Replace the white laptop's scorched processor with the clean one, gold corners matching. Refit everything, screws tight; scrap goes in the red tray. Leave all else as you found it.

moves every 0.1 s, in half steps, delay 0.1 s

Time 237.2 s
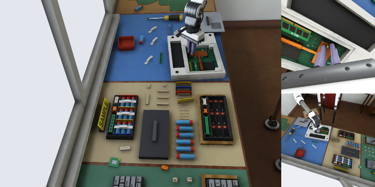C544 R549720550500600500435500576013e605629612

R501500498500574500500
R500500500500614500500
R498500499500630500500
R498500499500632500500
R500500500500632500500
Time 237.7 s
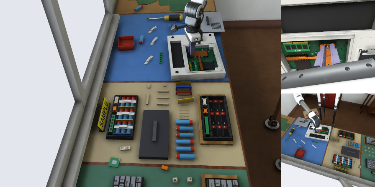C544 R549720550500600500506500600013e604628611

R500500500499630502500
R500500500499630502500
R500500500500632500500
R500500500498632499500
R501500498498632499500
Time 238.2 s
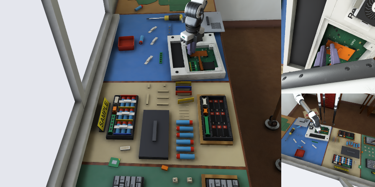C544 R549720550500600500593500537013e604626610

R500500500500630500500
R500500500500630500500
R500500500500632500500
R500500500500632500500
R500500500500632500500
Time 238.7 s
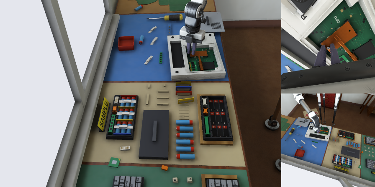C544 R549720550500600500574500432013e604623609

R500500500500630500500
R500500500500630500500
R500500500500630500500
R500500500500632500500
R501500498500632500500
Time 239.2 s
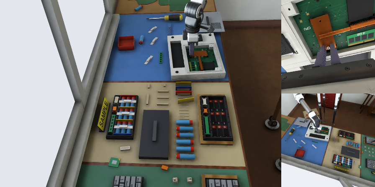C544 R549720550500600500471500404013e603620608

R501500498500632500500
R500500500500632500500
R500500500500630500500
R500500500500630500500
R498500499500630500500
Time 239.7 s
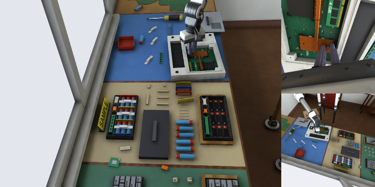C544 R549720550500600500401500485013e602616605

R500500500500604500500
R500500500500558500500
hold
hold
R500500500
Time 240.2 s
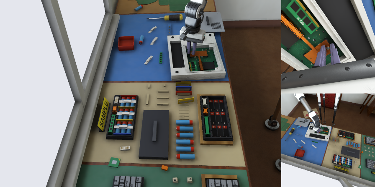C544 R549721550500600500409500543013e602613603

R500500500500500500487
hold
hold
hold
hold
hold
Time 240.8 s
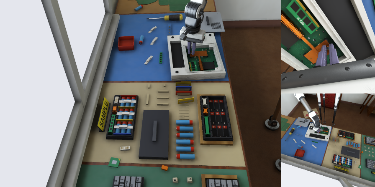C544 R549721550500600500410500543008e602613604

R500500500500490500500
R500500500500450500500
R500500500500404500500
R500500500500376500500
R500500500500370500500
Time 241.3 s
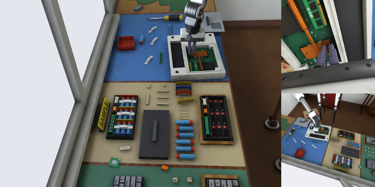C544 R549720550500600500401500490008e602616605

R500500500500368500500
R500500500500368500500
R500500500500368500500
R500500500500370500500
R499500502500370500500
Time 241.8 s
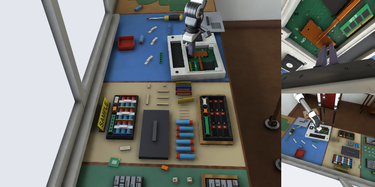C544 R549720550500600500466500406008e603620608

R499500502500368500500
R500500500500368500500
R500500500500368500500
R500500500500370500500
R500500500500370500500
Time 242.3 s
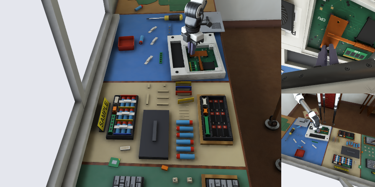C544 R549720550500600500570500429008e604623609

R500500500500368500500
R500500500500368500500
R500500500500368500500
R500500500500370500500
R500500500500368500500
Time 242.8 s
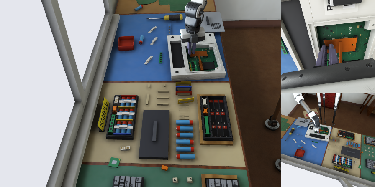C544 R549720550500600500594500533008e604626611

R500500500500368500500
R500500500500368500500
R500500500500370500500
R500500500500370500500
R500500500500370500500
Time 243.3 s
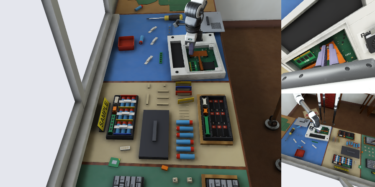C544 R549720550500600500511500599008e605628611

R500498500500368500500
R500496500502376501500
R500496500502418501500
hold
R499500502500494500500
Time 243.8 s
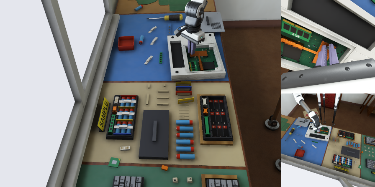C544 R549720550500600500435500576008e605629612

hold
hold
hold
R500488500500502500500
R499476504500510500500
R493468526500530500500
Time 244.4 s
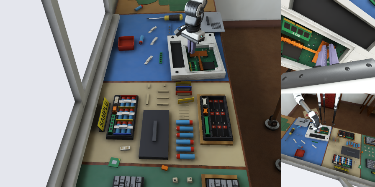C544 R549718550500600500437500578008e605627612

R487472549500552500500
R482482567500576500500
R481494571498594499500
R480500572498604499500
R480500572500604500500
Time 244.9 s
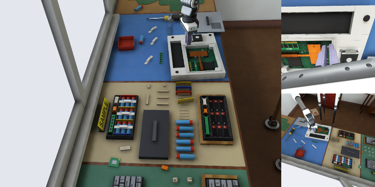C544 R545714565500600499498501600008e611625617

R481500574500604500500
R480500575500604500500
R480500575500604500500
R480500572501604498500
R481500571500604500500
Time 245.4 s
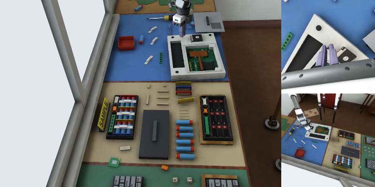C544 R540714584500600500577500564008e615624620

R481502571500606500500
R481502574502606501500
R481502574500604500500
R480500572500604500500
R480502572500604500500
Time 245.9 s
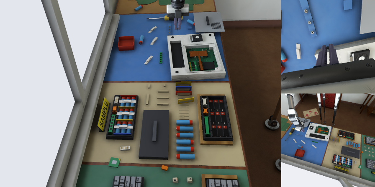C544 R535714602500600499598500479008e617624621

R480500572501604498500
R480500572501604498500
R481502574500606500500
R482504572502604501500
R481508571502598501500
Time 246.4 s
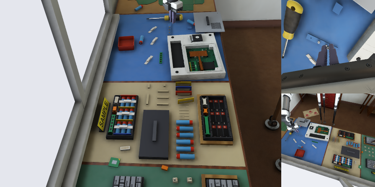C544 R530714620500600499543500410008e615626620

R481518565501590498500
R487536549501570498500
R492548530500546500500
R498542514502524501500
R499526504
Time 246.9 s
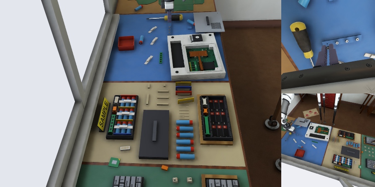C544 R527722631500600500491500400008e610633617

R500512500
hold
R500500500
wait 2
R498500499
R498502499
R500506500
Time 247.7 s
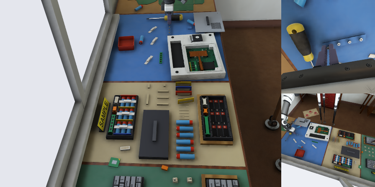C544 R527724631500600500491500400008e610634617

R503508500
R503508500
R501506498
R500506500
R500506500
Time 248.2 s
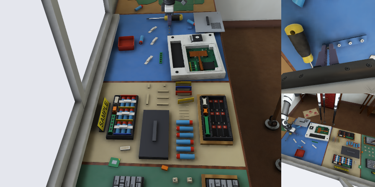C544 R527725631500600500491500400008e610635617

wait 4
R500502500500500500510
R500502500500500500507
hold
hold
hold
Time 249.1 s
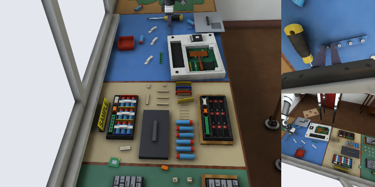C544 R527726631500600500491500400015e610635617

hold
R498492499
R498482499
R500480500
R502488501
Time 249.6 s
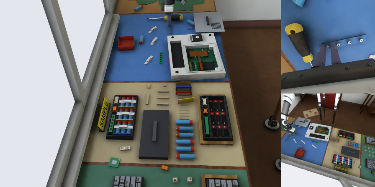C544 R527723631500600500491500400015e610634617

R500496500
hold
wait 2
R502474491500486500506
R507452477500470500500
R517446443500456500500e522442508
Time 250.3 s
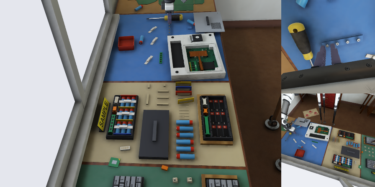C544 R527718629500600500500500400015e612630618

R531464413500448500500
R536482391498442499500
R539494385498442499500
R537498384500442500500
R538500382499444502500
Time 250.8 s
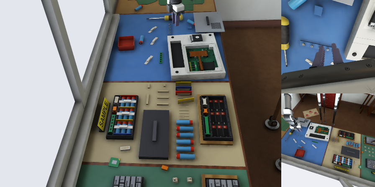C544 R536714604500600500546500411021e616619619

R537498384500444500500
R538500382498444499500
R538498382498442499500
R540500384498442499500
R537500384500444500500
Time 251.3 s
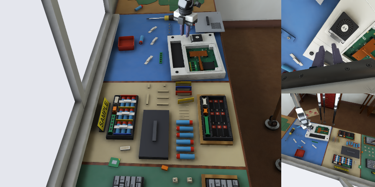C544 R546714575500600500583500444021e614615616

R537500384500444500500
R537500384500444500500
R539500385498444499500
R535508395498450499500
R528518416500460500500
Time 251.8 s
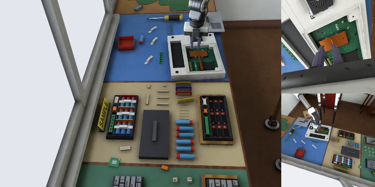C544 R555714546500600500599500488021e605614608

R516526451499476502500
R507528480
R501518498
R500508500
hold
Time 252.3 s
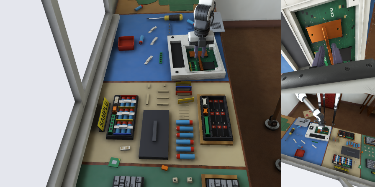C544 R557719540500600500600500499021e601617605

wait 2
R500506503
R502512504
R503516503
R502514501
R500510500
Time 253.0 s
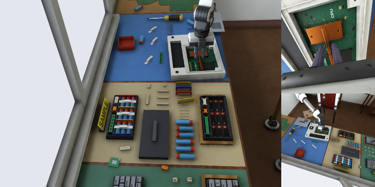C544 R558721541500600500600500498021e601619605

hold
hold
hold
R500500500501500498479
hold
hold
